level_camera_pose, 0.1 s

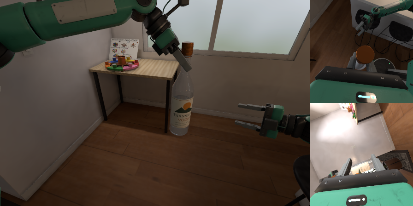R 334 335 451, -79 15 60, 1 97 -23, 62. L 98 134 439, 65 76 -5, -9 0 -100, 28. Base. Head 17 32. Camera 1344, 0 53 85, 100 0 0
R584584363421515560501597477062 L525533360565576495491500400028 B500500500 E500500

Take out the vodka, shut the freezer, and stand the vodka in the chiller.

R583583363421514560501597478062 L524533359565576495491500400000 B520500500
